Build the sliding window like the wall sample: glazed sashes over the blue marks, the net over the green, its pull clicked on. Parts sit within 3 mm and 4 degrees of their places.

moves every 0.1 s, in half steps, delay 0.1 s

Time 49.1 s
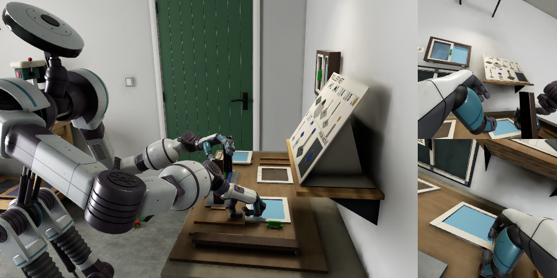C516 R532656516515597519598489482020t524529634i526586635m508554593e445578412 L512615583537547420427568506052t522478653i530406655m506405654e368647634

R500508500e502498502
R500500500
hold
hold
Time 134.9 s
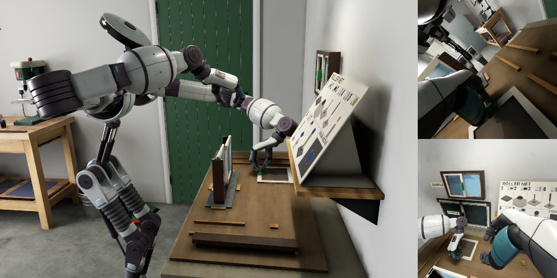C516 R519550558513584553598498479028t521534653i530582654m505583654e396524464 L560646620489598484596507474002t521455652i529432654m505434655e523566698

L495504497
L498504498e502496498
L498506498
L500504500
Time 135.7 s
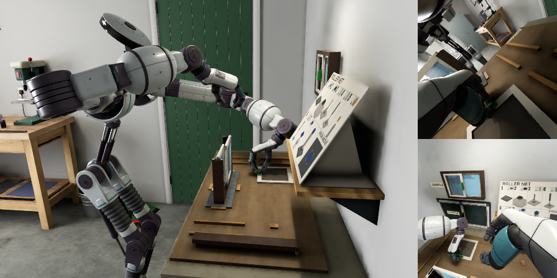C516 R519550558513584553598498479028t521534653i530582654m505583654e396524464 L560648620489598484596507474002t521455652i529432654m506434654e523566698

hold
hold
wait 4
L500504500
L500510500
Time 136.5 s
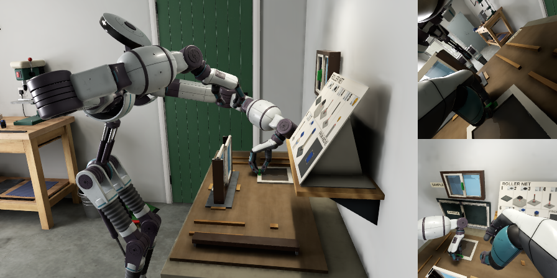C516 R519550558513584553598498479028t521534653i530582654m505583654e396524464 L560648620489598484596507474002t521455652i529432654m506434654e523566698

L500516500
L500522500
L500526500
L500528500t503475491i500515494m500510496
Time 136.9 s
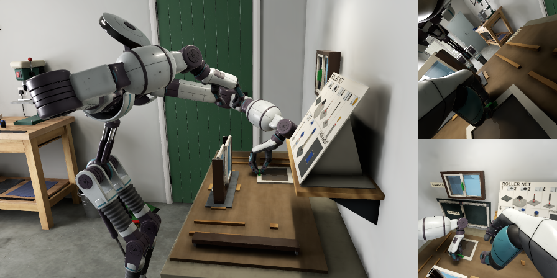C516 R519550558514584553598497479028t521534653i530582654m505583654e396523464 L560649620489598483597506475002t521454652i529432654m506433654e523567697

L500530500
L500532500
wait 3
L500514500
L498496498
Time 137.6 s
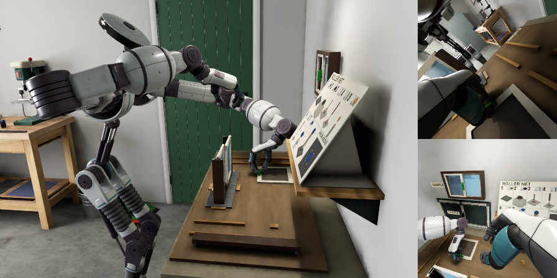C516 R519550558513584553598498479028t521534653i530582654m505583654e396524464 L560648620490598483596506474002t521454652i529432654m506433655e523567698

R506494499500500498500 L499474496500498502500
R502488502499498496500 L497450494498496500500e504472514
R497476505499498492500 L494430489497492496500e503462522
R499464504498496486500 L489420481495488497500e502462526
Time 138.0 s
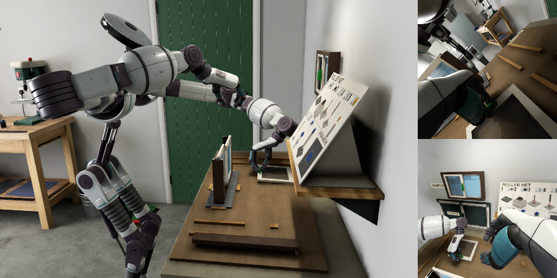C516 R520549558515584552598496480028t521534653i530582654m505583654e396524464 L560641619490598483597506477002t522455653i529432654m506434655e524562701

R503452504495496482500 L486410476495484495500e501460532
R507448505495494480500 L486404470493480493500e501458534
R509448507495494479500 L481402464493478493500e499456535
R509448505493494479500e502504500 L477404463491478491500e497458535
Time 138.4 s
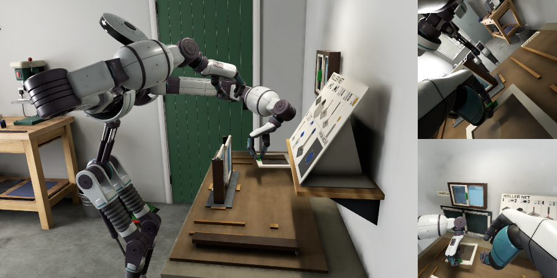C516 R521538559524583550597482484028t521534653i530582654m505583654e395522464 L557621612497598478599500489002t522455653i529432654m506434655e524553708

R511448505493496479500 L470406460490478489500e497458535
R513450504493496481500 L466408458490478487500e495458533
R517454504491496481500 L459412453490478485500e494460531
R519456503487496482500 L454414450488478484500e494456527
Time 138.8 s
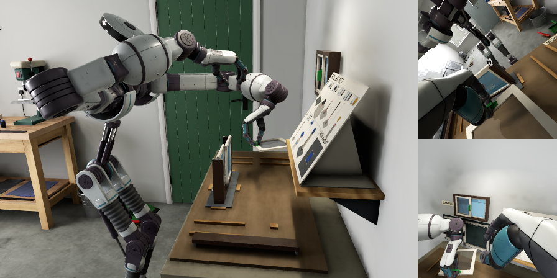C516 R524526560535582546593466489028t521534653i530582654m505583654e397521464 L550601603511596473599491506002t522455653i529432654m506434655e523543714

R521466503486496484500 L444424449487478482500e494460525
R525468503486496484500 L442426448485476478500e492458525
R525476503486496486500 L435438445484478476500e493458519
R525480505484496486500 L431446443484478476500e493456511
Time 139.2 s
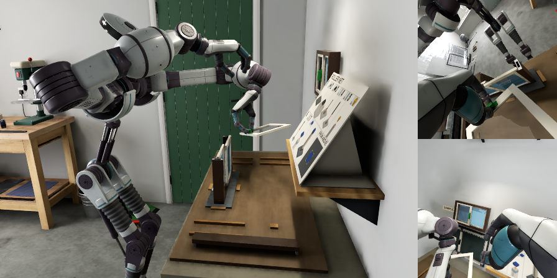C516 R529519560543581539589454496028t521534653i530582654m505583654e401518465 L539584591530590468594477525002t522455653i529432654m506434654e522533719

R527490502482498488500 L427456444482478474500e495456505
R527498504480496491500 L428466446482480472500e496456499
R525506506479496495500 L428480450482482472500t501475490m501509496e497456492
R523510507479496495500 L431488453480484473500
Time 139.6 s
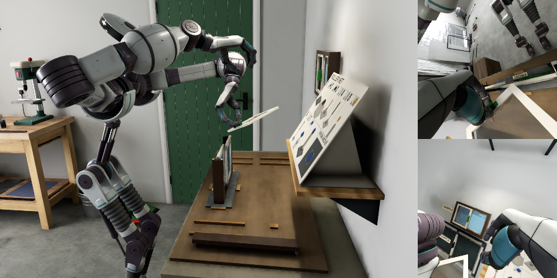C516 R535517560549583528585448506028t521534653i530582654m505583654e406514467 L525575579552577464583464543002t522455653i529432654m506434654e521523717

R519520507479494497500 L431500457480484473500
R518528510479492497500 L432512459480484473500
R516534512480492499500 L434520463478486471500
R512542512480490499500 L439528468478488471500
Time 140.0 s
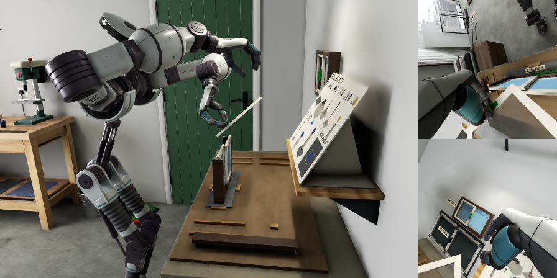C516 R539522562549585517583448518028t521534653i530582654m505583654e411512468 L510574570571559462568456559002t522455653i529432654m506434655e522519709

R508550517480488501500 L444536474476488473500
R505556521478488501500 L447544479476488473500
R499562524478486501500e519496505 L453552484476490471500
R494568525478484501500 L458556490474490471500
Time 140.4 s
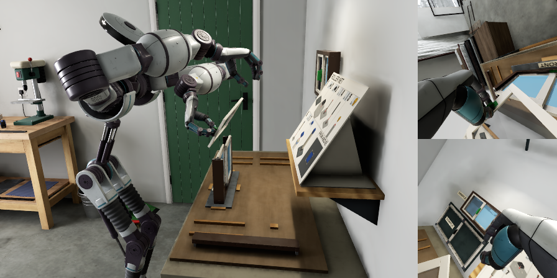C516 R541533565548588507581453534028t521534653i530582654m505583654e416512469 L499581565584537461553455572002t522455653i529431654m506434655e526536697

R486578530478482501500 L464566499472490474500
R481586535478480503500 L473576506472490476500e490636473
R475590538480480503500e519508503 L482582517472490476500e483632492
R469592541482478501500e519510503 L491584523473490478500e475626512
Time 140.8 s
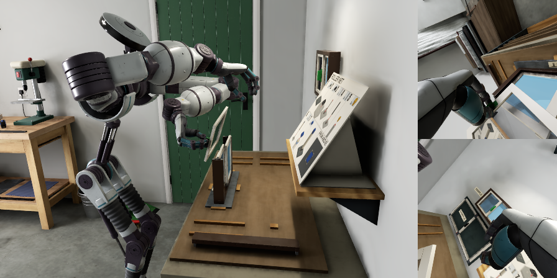C516 R538551572546589499576461552028t521534653i530582654m505583654e420514470 L493595565592514463539463584002t522455653i529431654m506434655e524564692

R466590541482476501500 L498582529473490482500e468614531
R462588542484478500500 L503580532475492483500e466598541
R461580540486480500500 L509574535480494485500t499475490e466578547
R465574535488480500500 L513566535482496488500e470560547
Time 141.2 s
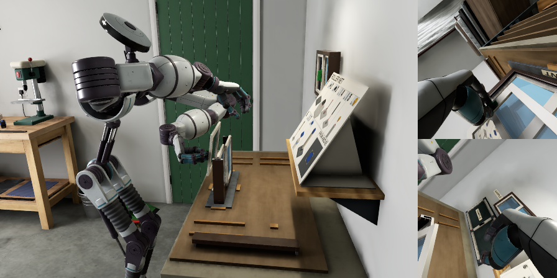C516 R530570581547588495566469568028t521534653i530582654m505583654e425517471 L493612572595495469529476593002t522455653i529431654m506434655e517585700

R470558529492484499500 L516554528485496492500e475542540
R475550524494488501500 L513544522489498493500e480532529
R482536517496490501500 L508530517493498495500e487520520
R487522510496492501500 L504520512495498497500
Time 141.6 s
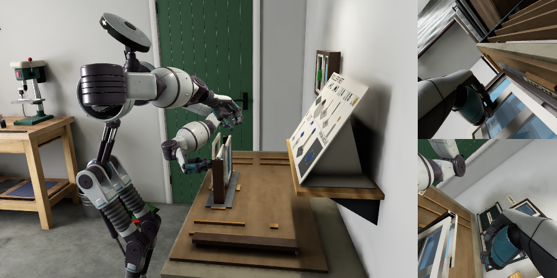C516 R524582587548588495558473577028t521534653i530582654m505583654e428521471 L496622578595486472526485595002t522455653i529431654m506434655e513593707

R493510505 L503510506
R496508503 L503508504
R498504502
L500502500500500500500
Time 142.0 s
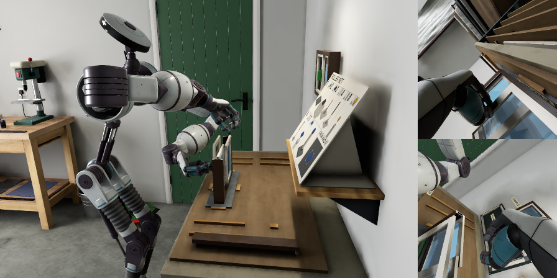C516 R522585588548588495556474579028t521534653i530582654m505583654e429521471 L497625579595485473525486596002t522455653i529431654m506434655e512594708

hold
L500500500
hold
hold
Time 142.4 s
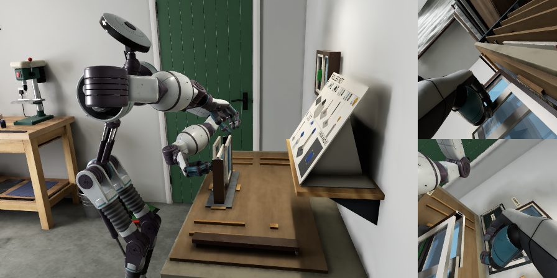C516 R522585588548588495556474579028t521534653i530582654m505583654e429521471 L497625579595485473525486596002t522455653i529431654m506434655e512594708

hold
hold
L500498502
R500500502
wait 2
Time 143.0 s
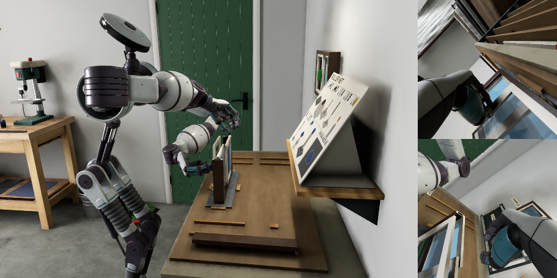C516 R522585588548588495556474579028t521534653i530582654m505583654e429521471 L497625579595485473525486596002t522455653i529431654m506434655e512594709

hold
L508496499504500497500
L518490499509500495500
L522486501511500494500
L522488501511500494500e514468500
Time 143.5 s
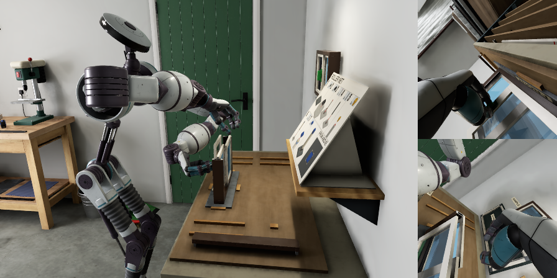C516 R522585588548588495556474579028t521534653i530582654m505583654e429521471 L499623579595483473524482595002t522455653i529431654m506434655e513590709

L517496504509500495500e510476501
L511506507506500497500e505488503
L507508505t498476489
hold
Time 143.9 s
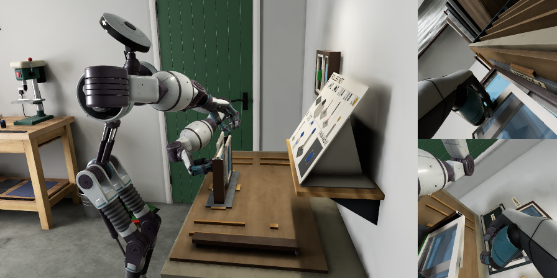C516 R522585588548588495556474579028t521534653i530582654m505583654e429521471 L503623580594482472524476594002t522455653i529431654m506434655e515587710

hold
hold
hold
L500504502
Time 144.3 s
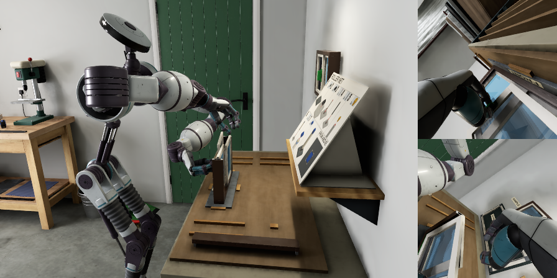C516 R522585588548588495556474579028t521534653i530582654m505583654e429521471 L503623580594482472524476594002t522455652i529431654m506434655e515587710

L503508504
L503510506
L503510504
L501512504
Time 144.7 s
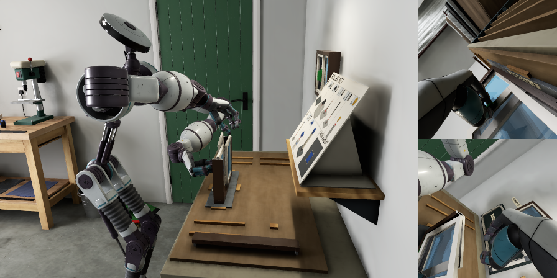C516 R522585588548588495556474579028t521534653i530582654m505583654e429521471 L503625581594482472524476594002t522455652i529431654m506434655e514588711

L501510504
L501506508
L503502510
L504500512
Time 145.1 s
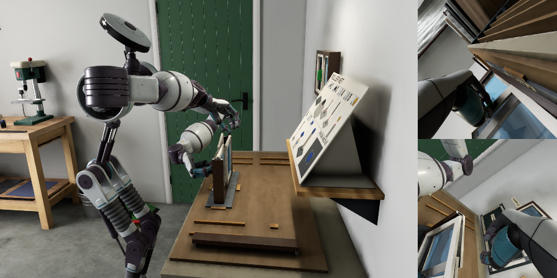C516 R522585588548588495556474579028t521534653i530582654m505583654e429521471 L503627582594482472524476594002t522455652i529431654m506434655e514589712

L502500512
L502502514e499494510
L500502498t498477491e500502498
hold
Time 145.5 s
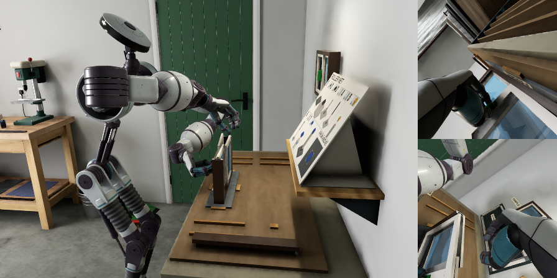C516 R522585588548588495556474579028t521534653i530582654m505583654e429521471 L504626584594482471524476594002t521454652i529431654m506434655e513588714

hold
hold
hold
hold
L499502496500502500500
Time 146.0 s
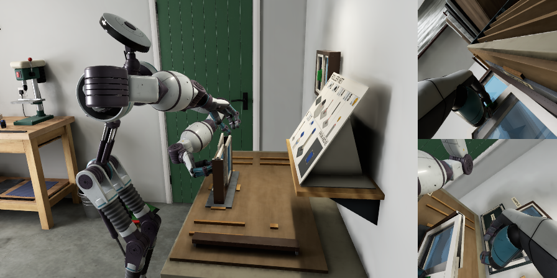C516 R522585588548588495556474579028t521534653i530582654m505583654e429521471 L504626583594482471524476594002t521455652i529431654m506434655e513588713

L497500492500504502500
L497494492500504502500
L499490492500504502500
L501486494
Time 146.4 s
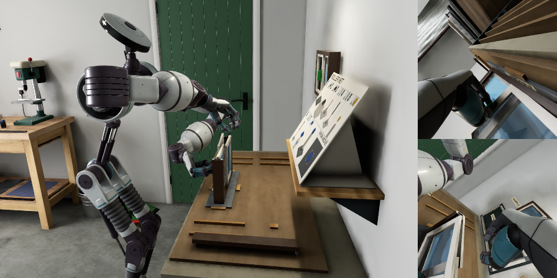C516 R523585588548588495556474579028t521534653i530582654m505583654e429521471 L503626581594484469527476593002t521455652i529431654m506434655e514587713

L502486498500502500500
L502490500
hold
hold
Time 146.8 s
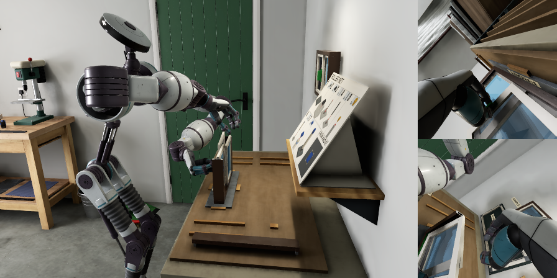C516 R522585588548588495556474579028t521534653i530582654m505583654e429521471 L504624581593484468528477593002t521455652i529431654m506434655e514586714

hold
L500502500
L502506500
L502508500498502498500
L500510502
L501510504e500500500
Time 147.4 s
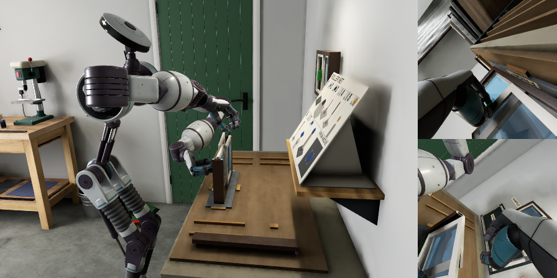C516 R522585588548588495556474579028t521534653i530582654m505583654e429521471 L504625581593483467528478593002t521455652i529431654m506434655e514587714

L501508506
L500500498
hold
L502500498
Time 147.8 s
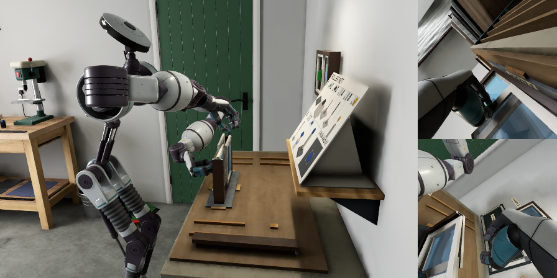C516 R522585588548588495556474579028t521534653i530582654m505583654e429521471 L503625581593483467528478593002t521455652i529431654m506434655e514587714

hold
hold
hold
L500496500
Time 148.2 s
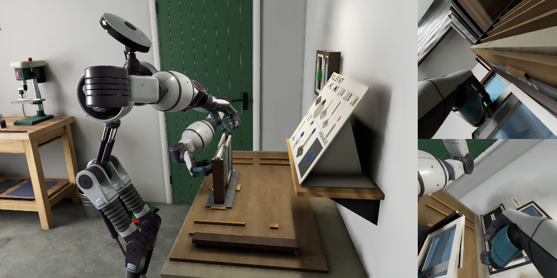C516 R522585588548588495556474579028t521534653i530582654m505583654e429521471 L504625581593483467528478593002t521455652i529431654m506434655e514587714

L498492498502500500500
L496490499
L496490501
hold
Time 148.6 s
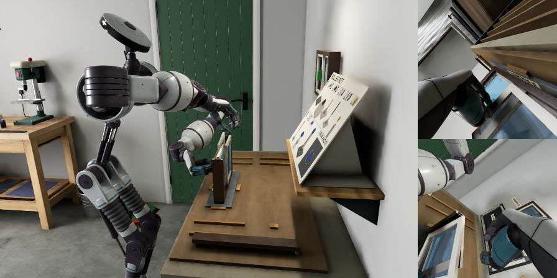C516 R522585588548588495556474579028t521534653i530582654m505583654e429521471 L503624581593483467528477593002t521455652i529431654m506434655e514586714

L498496500
hold
hold
hold
